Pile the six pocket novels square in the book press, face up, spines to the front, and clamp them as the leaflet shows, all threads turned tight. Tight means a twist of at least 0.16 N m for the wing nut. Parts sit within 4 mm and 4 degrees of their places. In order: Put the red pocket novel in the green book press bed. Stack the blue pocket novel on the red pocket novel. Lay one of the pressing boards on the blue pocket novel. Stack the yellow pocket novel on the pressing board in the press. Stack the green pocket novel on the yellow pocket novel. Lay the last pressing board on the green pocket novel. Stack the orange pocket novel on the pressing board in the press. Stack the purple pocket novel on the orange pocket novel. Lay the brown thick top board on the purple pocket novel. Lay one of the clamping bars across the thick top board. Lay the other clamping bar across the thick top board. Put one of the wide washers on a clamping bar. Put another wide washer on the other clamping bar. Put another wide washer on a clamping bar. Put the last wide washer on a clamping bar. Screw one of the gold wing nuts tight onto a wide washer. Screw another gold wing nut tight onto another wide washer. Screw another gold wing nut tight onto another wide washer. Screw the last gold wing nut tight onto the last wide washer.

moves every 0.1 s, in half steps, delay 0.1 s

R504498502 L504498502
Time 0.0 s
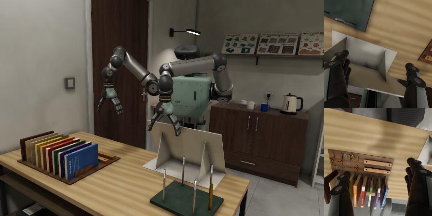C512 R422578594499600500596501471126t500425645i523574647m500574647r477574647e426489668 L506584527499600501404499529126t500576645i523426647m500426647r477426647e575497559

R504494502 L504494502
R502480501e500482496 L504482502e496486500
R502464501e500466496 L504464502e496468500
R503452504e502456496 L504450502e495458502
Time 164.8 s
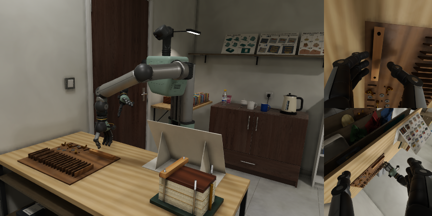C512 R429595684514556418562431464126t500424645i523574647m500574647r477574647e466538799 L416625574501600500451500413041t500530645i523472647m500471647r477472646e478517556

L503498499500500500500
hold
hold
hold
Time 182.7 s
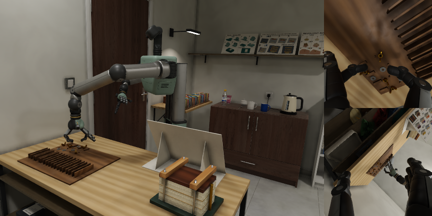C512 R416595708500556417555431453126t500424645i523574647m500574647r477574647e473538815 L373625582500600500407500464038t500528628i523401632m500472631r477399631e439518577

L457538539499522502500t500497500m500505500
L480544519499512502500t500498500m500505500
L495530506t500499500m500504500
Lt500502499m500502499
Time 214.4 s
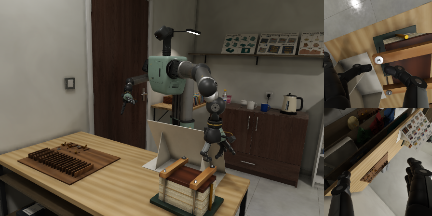C512 R431595705507556417559431458126t500424645i523574647m500574647r477574647e477538817 L558598475503600501419503442025t500522629i523397629m500480631r477398630e551512546

B505498491
B512494475
B520490458
B526486445
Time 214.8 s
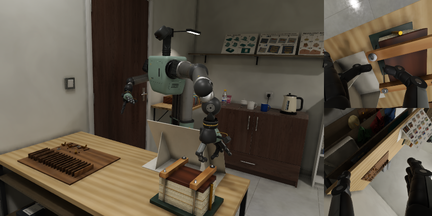C512 R430595708504556417558431456126t500424645i523574647m500574647r477574647e478538819 L550599473503600501417503444025t500522629i523397629m500480631r477398629e544512545

B530483438
B532483435
B531484436
B526486445
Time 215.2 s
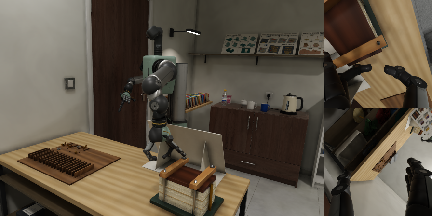C512 R419595724489556418548431446126t500424645i523574647m500574647r477574647e488538824 L494598472503600500408503460025t500522629i523397629m500480631r477398629e503512543

B519489458
B512494473
hold
hold
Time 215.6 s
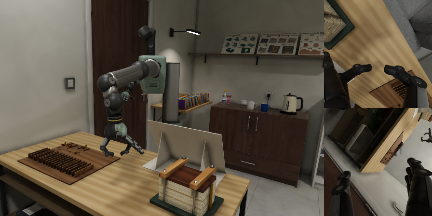C512 R414596738478556420541431441126t500424645i523574647m500574647r477574647e496538827 L455598477504600500404504473025t500522629i523397629m500480631r477398629e474512546

hold
L499498502500500500500
hold
hold
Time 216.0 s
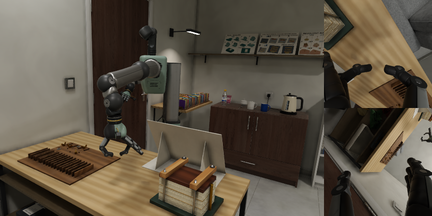C512 R415595737478556420541431440126t500424645i523574647m500574647r477574647e496538827 L456599477503600500404503473025t500522629i523397629m500480631r477398629e473512546

hold
hold
hold
hold
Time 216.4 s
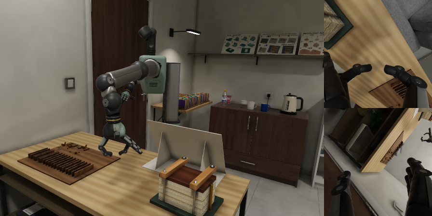C512 R414595737478556420541431440126t500424645i523574647m500574647r477574647e496538827 L455598477504600500404504473025t500522629i523397629m500480631r477398629e473512546

L480502523500504500500
L457506548500508500500
L437508565501510503500
L428510574500510504500
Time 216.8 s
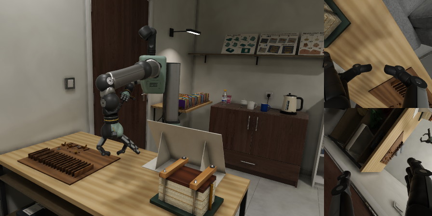C512 R414595737478556420541431440126t500424645i523574647m500574647r477574647e496538827 L451600481504600500403504476025t500522629i523397629m500480631r477398629e479511546

L425512577500512504500
L424512579501512503500
L424512579501512503500
L423512580501512503500
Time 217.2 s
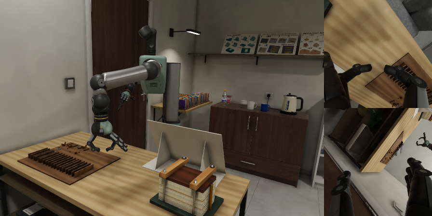C512 R414595737478556420541431440126t500424645i523574647m500574647r477574647e496538827 L434602498502600499401502484025t500522629i523397629m500480631r477398629e485512546

L425514577501512503500
L425514577501512503500
L425514577501512503500e458490504
L424516579502512501500e447486503
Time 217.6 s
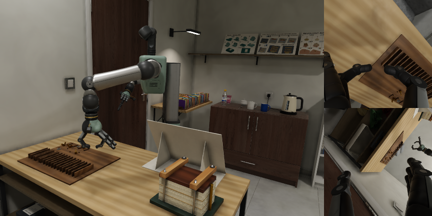C512 R414595737478556420541431440126t500424645i523574647m500574647r477574647e496538827 L418606515501600499400501493025t500522629i523397629m500480631r477398629e479511546

L425516577502512501500e441488507
L427516576500512500500
L425516577499514502500
L425518577501514503500
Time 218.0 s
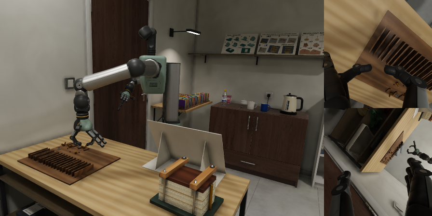C512 R414595737478556420541431440126t500424645i523574647m500574647r477574647e496538827 L401610532501600500400501502025t500522629i523397629m500480631r477398629e466509548

L424518579502512501500
L425518577500512500500
L424518574499512502500
L423518576499512502500
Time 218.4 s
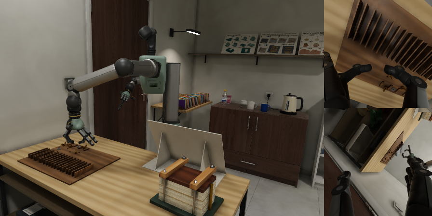C512 R414595737478556420541431440126t500424645i523574647m500574647r477574647e496538827 L384614549501600500401501512025t500522629i523397629m500480631r477398629e450510553

L426518575500512500500e416506548
L426520575500512500500
L425522577501512503500
L426522575501512503500
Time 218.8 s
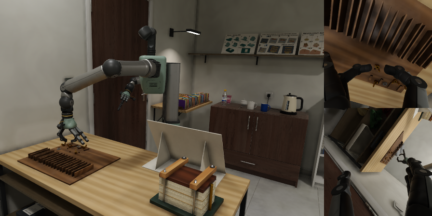C512 R414595737478556420541431440126t500424645i523574647m500574647r477574647e496538827 L367619566501600500402501521025t500522629i523397629m500480631r477398629e433512563

L426520573500512500500
L424522574500512500500
L426522575499512502500
L429526572499510502500
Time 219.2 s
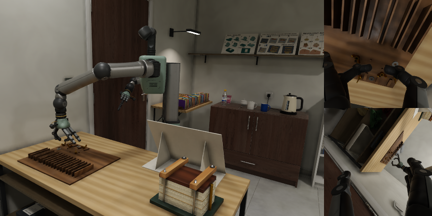C512 R414595737478556420541431440126t500424645i523574647m500574647r477574647e496538827 L351624582501600500404501529025t500522629i523397629m500480631r477398629e417517579

L451538550499508502500
L476548526
L495532506
hold
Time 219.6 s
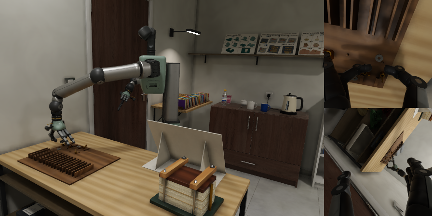C512 R414595738478556420541431441126t500424645i523574647m500574647r477574647e496538827 L340632594501600500406501535025t500522629i523397629m500480631r477398629e407526596

hold
hold
hold
hold
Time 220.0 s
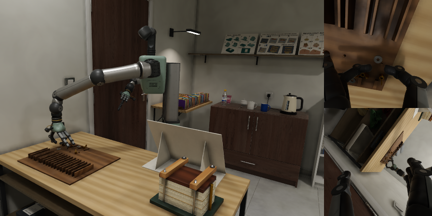C512 R414595737478556420541431441126t500424645i523574647m500574647r477574647e496538827 L340634594500600500406500535025t500522629i523397629m500480631r477398629e407527597

L502500496
hold
hold
L503500499
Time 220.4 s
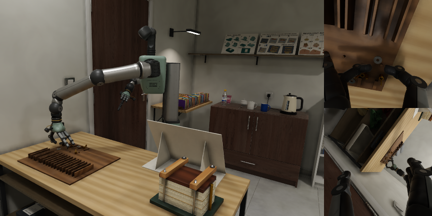C512 R414595737478556420541431441126t500424645i523574647m500574647r477574647e496538827 L339634594500600500406500535025t500522629i523397629m500480631r477398629e407527597

hold
hold
L504516500
L506532501
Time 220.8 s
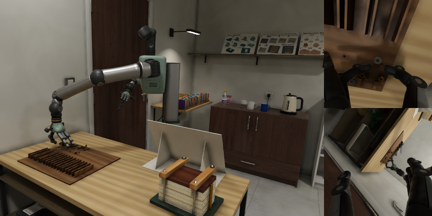C512 R414595737478556420541431441126t500424645i523574647m500574647r477574647e496538827 L339635594500600500406500535025t500522629i523397629m500480631r477398629e406527597

L505536503
L504530502
L504522502
L502516501
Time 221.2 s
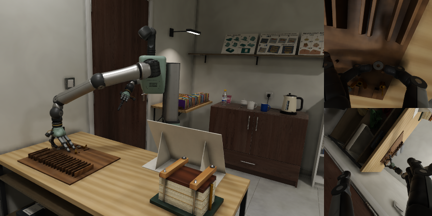C512 R414595737478556420541431441126t500424645i523574647m500574647r477574647e496538827 L340642594500600500406500535025t500522629i523397629m500480631r477398629e406533601

L503508499
hold
hold
L504502497
L504502495t500499501m500501501
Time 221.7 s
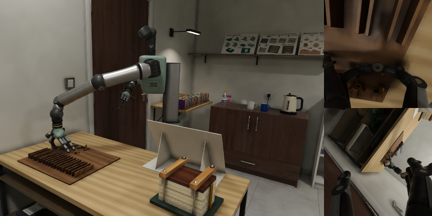C512 R414595738478556420541431441126t500424645i523574647m500574647r477574647e496538827 L340643594500600500406500535024t500521628i523397629m500480630r477398629e406535603

Lt500496501m500504501
hold
Lm500505500
Lt500497500m500505500
Lt500501500m500501500
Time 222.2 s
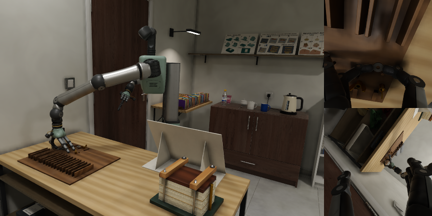C512 R414595738478556420541431441126t500424645i523574647m500574647r477574647e496538827 L340643594500600500406500535018t500518629i523397629m500483630r477398629e406535603

Lt500499499i500502501m500504498r500503503
Li500505504m500505498r500506505
L505500498t500497499i500506505m500505498
L505492498i500506505r500506505
